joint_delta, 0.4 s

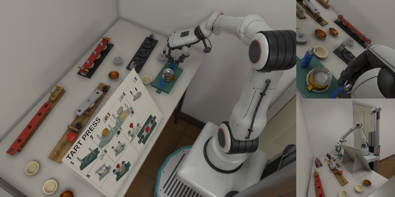R joints 51 9 117 34 61 -117, 472 -275 79, 4 3 -100, 94 33 5, 11, tips 21 51 176, 34 84 178, 9 83 178, -14 61 80, -31 59 72. Torso joints 455. Base. Camera 152 467 973, 29 -45 -84, -83 -56 2

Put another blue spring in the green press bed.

R500499501500499500499t500500500i500500500r500500500l501500500 B500500500
